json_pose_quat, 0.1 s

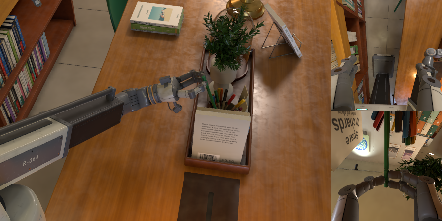R 617 -598 236, 14 -92 35, 97 5 -25, 4, tips 0 -12 129, 12 10 130, -12 9 131. L 627 -47 446, 0 0 -100, 0 -100 0, 126, tips 0 75 145, 12 -74 147, -12 -74 147. Camera -270 -619 1101, 65 10 -75, 16 -99 1
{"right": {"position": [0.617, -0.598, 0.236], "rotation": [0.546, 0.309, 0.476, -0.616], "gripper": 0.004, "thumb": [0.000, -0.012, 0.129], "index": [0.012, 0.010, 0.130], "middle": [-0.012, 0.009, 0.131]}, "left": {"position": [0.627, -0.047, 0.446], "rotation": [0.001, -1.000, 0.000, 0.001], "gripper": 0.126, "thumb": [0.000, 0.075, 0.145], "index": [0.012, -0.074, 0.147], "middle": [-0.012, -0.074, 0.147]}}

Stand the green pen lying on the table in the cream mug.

{"right": {"position": [0.617, -0.599, 0.216], "rotation": [0.546, 0.309, 0.477, -0.615], "gripper": 0.000, "thumb": [0.000, -0.009, 0.128], "index": [0.012, 0.008, 0.129], "middle": [-0.012, 0.007, 0.130]}, "left": {"rotation": [0.000, -1.000, 0.000, 0.000]}}
